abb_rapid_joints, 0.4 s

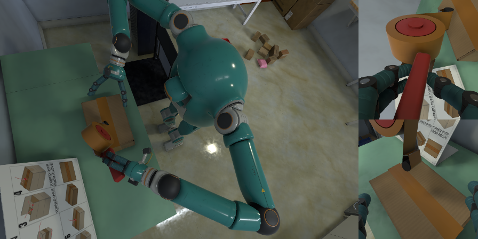R joints 76 77 -63 138 53 -41 134, 438 -68 222, 51 63 -59, 78 -62 1, 126, tips 0 -75 146, 12 74 147, -12 74 147. L joints 48 97 -35 126 103 -17 0, 490 197 295, 61 -69 -39, -35 21 -91, 16, tips 0 18 145, 12 -14 146, -12 -16 146. Torso joints 467. Base. Camera 416 304 931, -31 -23 -92, -90 39 21
T_ROB_R: MoveAbsJ [76.2,76.9,-62.9,138.0,53.2,-40.7,134.2], vmax, fine, tool0;
T_ROB_R: g_MoveTo 126.1;
T_ROB_R: Set_thumb [0.0,-75.0,145.9];
T_ROB_R: Set_index [11.5,74.5,146.7];
T_ROB_R: Set_middle [-11.5,73.6,146.8];
T_ROB_L: MoveAbsJ [48.3,96.7,-34.9,126.5,102.9,-17.5,-0.4], vmax, fine, tool0;
T_ROB_L: g_MoveTo 16.0;
T_ROB_L: Set_thumb [0.0,17.9,144.9];
T_ROB_L: Set_index [11.5,-14.5,146.0];
T_ROB_L: Set_middle [-11.5,-16.0,146.3];
Set_torso [467.1];
Set_base [0.0,0.0,0.0];

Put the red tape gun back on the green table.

T_ROB_R: MoveAbsJ [80.2,75.5,-61.4,137.1,56.9,-48.8,139.8], vmax, fine, tool0;
T_ROB_R: Set_thumb [0.0,-75.3,145.9];
T_ROB_R: Set_index [11.5,74.4,146.7];
T_ROB_R: Set_middle [-11.5,73.9,146.7];
T_ROB_L: MoveAbsJ [53.0,88.8,-36.6,132.3,65.7,-26.2,50.2], vmax, fine, tool0;
T_ROB_L: g_MoveTo 0.7;
T_ROB_L: Set_thumb [0.0,-7.6,133.6];
T_ROB_L: Set_index [11.5,6.5,135.3];
T_ROB_L: Set_middle [-11.5,7.7,134.0];
Set_base [0.0,-0.1,0.0];
